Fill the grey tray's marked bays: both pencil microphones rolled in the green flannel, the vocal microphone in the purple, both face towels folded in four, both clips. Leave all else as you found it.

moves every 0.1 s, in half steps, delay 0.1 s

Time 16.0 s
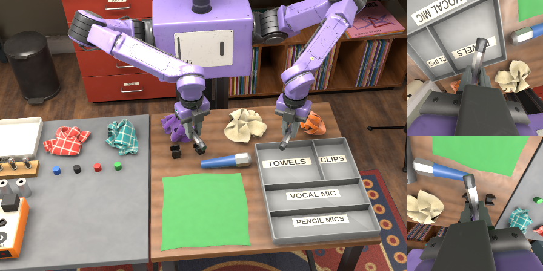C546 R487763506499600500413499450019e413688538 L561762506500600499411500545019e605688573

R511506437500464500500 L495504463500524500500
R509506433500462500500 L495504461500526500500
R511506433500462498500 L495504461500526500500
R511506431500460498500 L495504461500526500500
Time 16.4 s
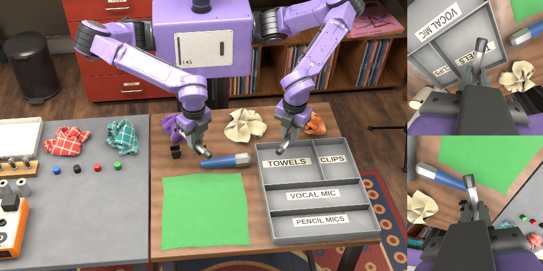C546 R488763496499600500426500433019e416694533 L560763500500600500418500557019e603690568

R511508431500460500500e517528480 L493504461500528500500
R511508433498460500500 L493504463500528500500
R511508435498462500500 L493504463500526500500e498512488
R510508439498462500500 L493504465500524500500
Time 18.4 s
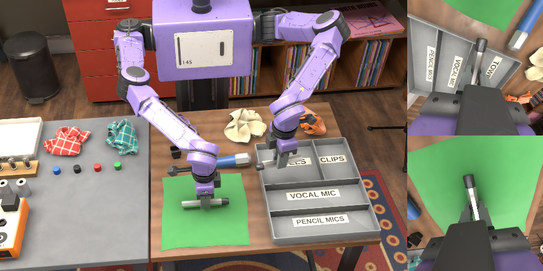C546 R495787459500600500508500400019e443726521 L550765479500600500473500596019e590699549

hold
hold
hold
R503504492
R503506492500500500513
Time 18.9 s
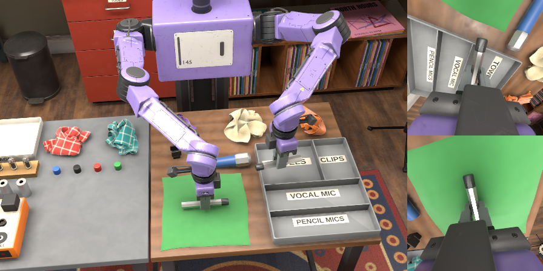C546 R495788459500600500509500400019e443727521 L550765479500600500474500597019e590699548

hold
hold
hold
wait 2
R501482494500502500500 L497502495500502500500
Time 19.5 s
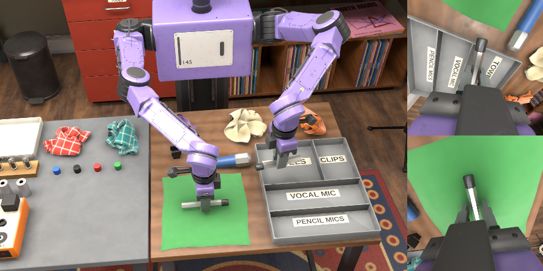C546 R495788459500600500509500400032e443727521 L550765479500600500474500597019e590699548

R501462494500504500503 L493502493500504500500
R499440494500506500500 L489504492500506500500
R497434495502508500500 L483504490500508498500
R490444499502512500500 L477506489500508498500
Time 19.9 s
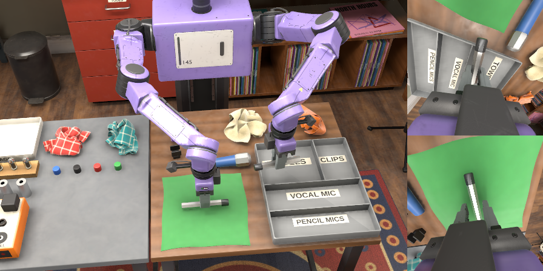C546 R495783459500600500507500400035e443724521 L549765478500600500476500597019e590700548

R480460501502516500500 L470508486500508500500e492498497
R465476505500524500500e431464501 L460510484500508500500e489500494
R450482511500530500503 L448510483500510500500
R437484516500536500500 L438512482500510500500
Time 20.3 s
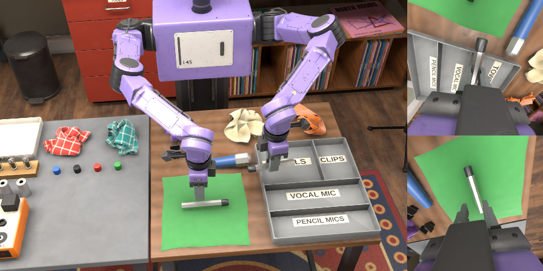C546 R491774460500600500496500400035e439719522 L544766476500600500481500598019e586701546

R427486520502540500503 L430512480500512500500
R422488526502546500500 L426514480500510500500
R420492527502548500500e398460526 L424516480500510500500
R422494528502548498500e401464531 L422518479498508500500
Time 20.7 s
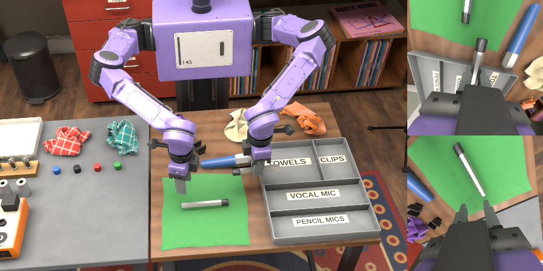C546 R479771464500600500472500404039e424713523 L532768474500600500487500599019e578702541

R426496526502548498500e409470534 L424518482498508500500
R436498526502546500500 L426518482
R446502525502544500500 L430518482
R454504524502542500500 L432518483500502502500
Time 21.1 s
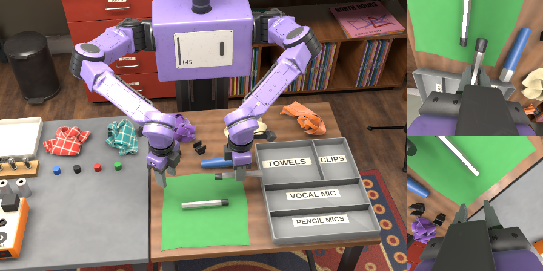C546 R466770469500600500447500415039e411709527 L519770471501600500491500600019e568705537

R459506523500542500500 L429518484
R461508523502542500500 L427520484e451512491
R465508521502542500500 L425520484e446514493
R469510522502542500500 L431524485e448514495
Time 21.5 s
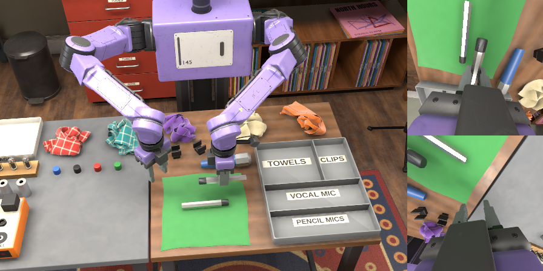C546 R459770474500600500427500431039e403706531 L507773469500600500492500600019e558709534

R473512521500540500500 L437524485e450514495
R479510519500538500500 L450526485
R483510520500538500500e468486526 L459530488
R490510517502538500500e473488523 L473540488
